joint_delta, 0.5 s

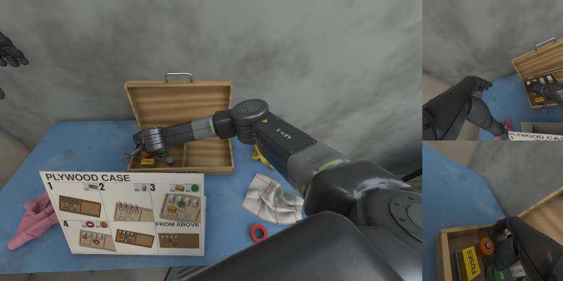R joints 73 8 -102 71 -149 44 -112, 573 71 59, 16 4 -99, 90 41 16, 47, tips 15 16 124, 24 78 125, 7 78 125, -10 40 66, -21 39 60. L joints 101 42 -55 104 74 -110 54, 456 197 495, 0 0 -100, -100 0 0, 96, tips 15 12 123, 21 -106 124, 4 -106 125, -13 -107 122, -28 -104 102. Torso joints 342. Base. Head -22 50. Camera 70 -27 648, 59 -24 -77, -37 -93 1

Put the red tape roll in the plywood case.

R551537513587540552494501t500499500i500500500r500500500l501500500 B500500500
